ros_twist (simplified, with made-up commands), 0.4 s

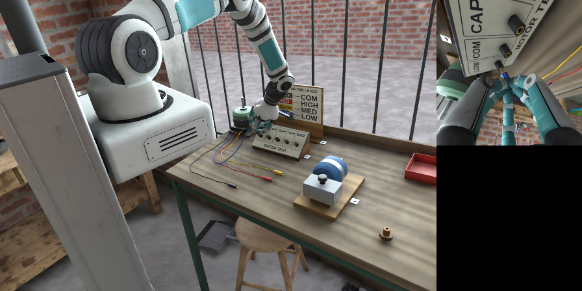R 603 329 103, -14 48 -87, -93 23 28, 7, tips 0 -10 145, 11 -4 145, 9 8 146, -9 9 145, -11 -4 145. Base. Camera -92 -560 663, 43 77 -48, 82 -56 -15

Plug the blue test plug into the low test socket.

twist: {linear: {x: 0.018, y: 0.004, z: -0.022}, angular: {x: 0.00, y: 0.00, z: 0.00}}
gripper: {position: 0.000}
thumb: {thumb_x: 0.000, thumb_y: 0.000, thumb_z: 0.000}
index: {index_x: 0.000, index_y: 0.000, index_z: 0.000}
middle: {middle_x: 0.000, middle_y: 0.000, middle_z: 0.000}
ring: {ring_x: 0.000, ring_y: 0.000, ring_z: 0.000}
little: {little_x: 0.000, little_y: 0.000, little_z: 0.000}
cmd_vel: {linear: {x: 0.000, y: 0.000}, angular: {z: 0.000}}
